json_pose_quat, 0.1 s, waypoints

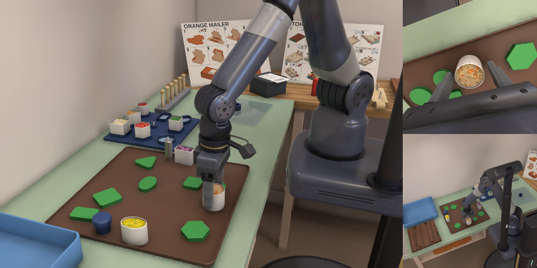R 320 294 40, 0 0 -100, -1 100 0, 70. Base. Camera 112 972 537, 30 -85 -44, -94 -33 0
{"arm": {"position": [0.320, 0.294, 0.040], "rotation": [0.002, 0.006, -1.000, -0.002], "gripper": 0.070}, "base": [0.000, 0.000, 0.000]}

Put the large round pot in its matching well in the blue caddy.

{"arm": {"position": [0.320, 0.294, 0.041], "rotation": [0.000, 0.006, -1.000, -0.003], "gripper": 0.038}}
